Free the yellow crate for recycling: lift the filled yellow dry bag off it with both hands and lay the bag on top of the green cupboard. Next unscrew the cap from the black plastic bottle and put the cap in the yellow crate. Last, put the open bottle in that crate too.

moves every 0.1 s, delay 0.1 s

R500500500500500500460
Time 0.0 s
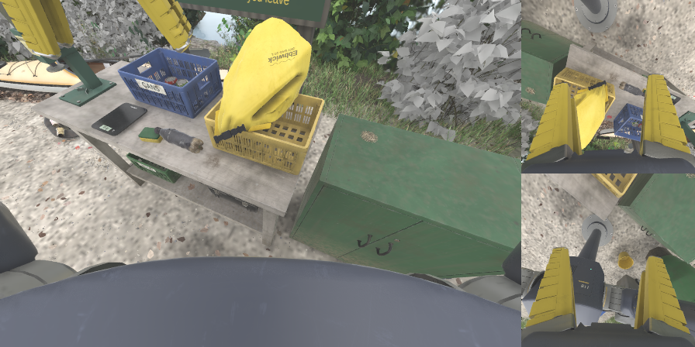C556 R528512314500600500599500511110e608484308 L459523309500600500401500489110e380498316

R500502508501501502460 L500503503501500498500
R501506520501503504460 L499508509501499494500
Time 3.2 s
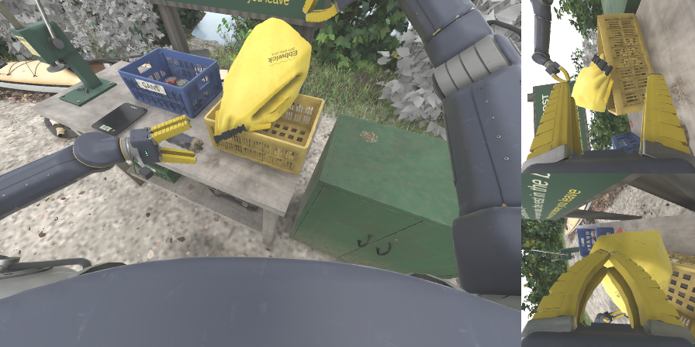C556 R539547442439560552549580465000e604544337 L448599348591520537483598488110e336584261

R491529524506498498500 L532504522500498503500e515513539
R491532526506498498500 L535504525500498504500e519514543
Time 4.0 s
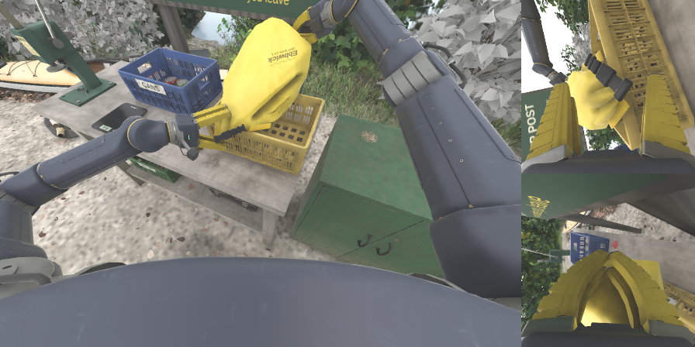C556 R533568459439556556555581479000e585553343 L472602364587528541475596487110e350593289

R497506503 L506501504500499501460
R498502498 L501499500500500500460
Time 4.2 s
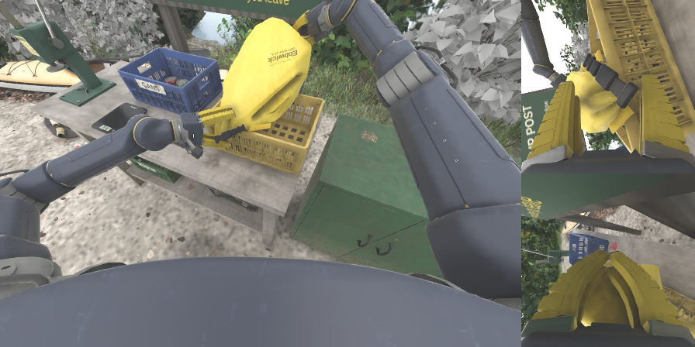C556 R532571461439555557555581480000e581553344 L475602366586529541474596487093e353595292

R499501496 L499499499500500500460
R498501497 L499503500499500500460
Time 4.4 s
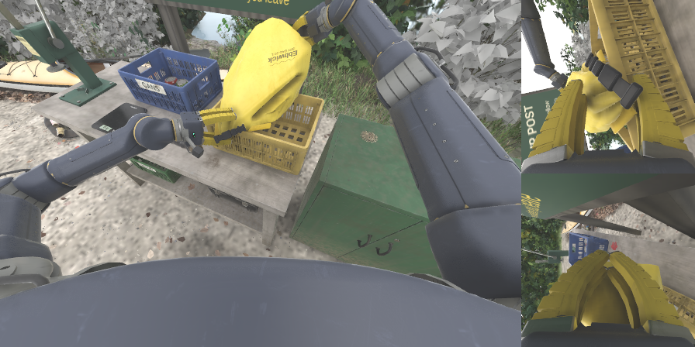C556 R532571461439556557556581480000e582554344 L475601366586528542475596487072e353595293

R497501497 L499506500498500501460
R496502496 L500508500498500501490
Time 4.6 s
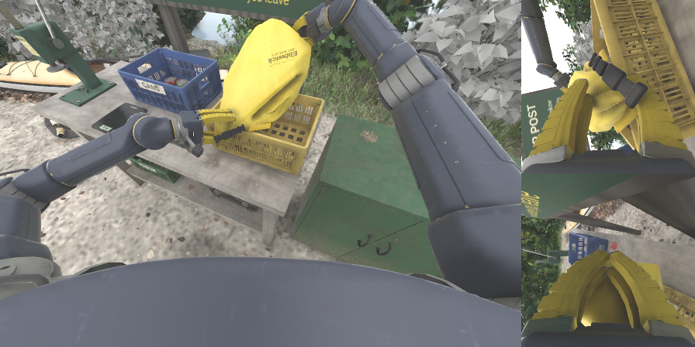C556 R531571460439556557556581480000e583555343 L475600366587527542476596489057e353595293

R497502495 L501508501497500502490
R496502495 L502507504496500502490
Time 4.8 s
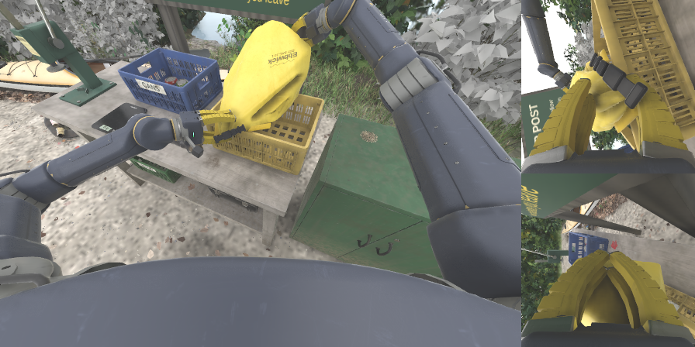C556 R530572459439556557556581480000e585556343 L475600366587526542476597490051e353595292

R496503494e506509498 L504506506496500502490
R495504493 L504504507497500502490
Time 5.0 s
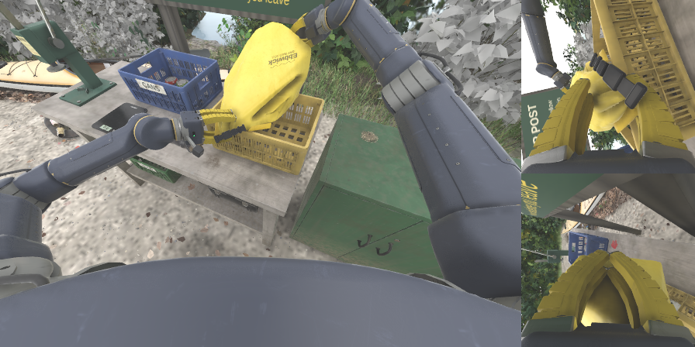C556 R530572458440556557556581480000e586557343 L475600366587527542476596489054e353595293

R492504492 L505504509497500501490
R489503491 L506503509497499501490
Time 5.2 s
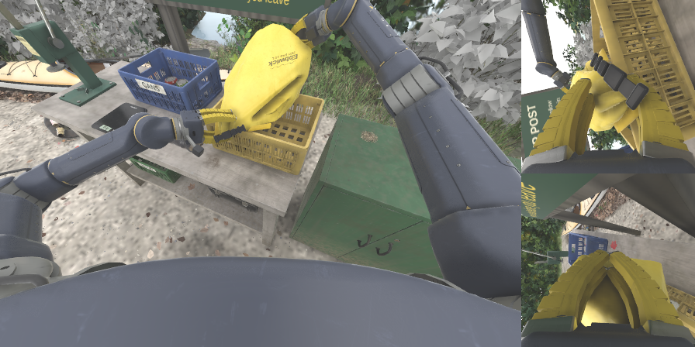C556 R531572458440555558555581480000e588559342 L475600367587527542476596489051e353595293

L506502508498499502490
L506502508498499502490
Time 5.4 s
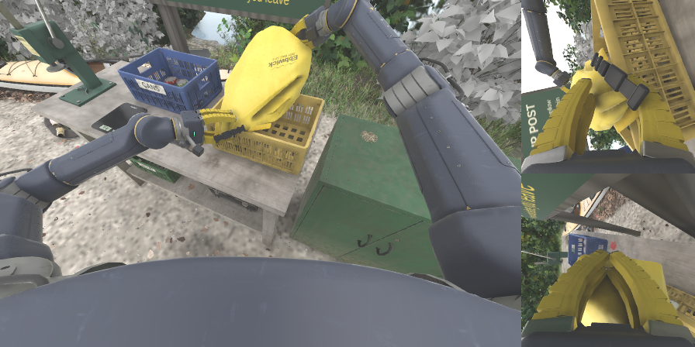C556 R531573458441555559555581479000e589559342 L475601367587526542476596488049e353596293

L506501508498500502490
hold
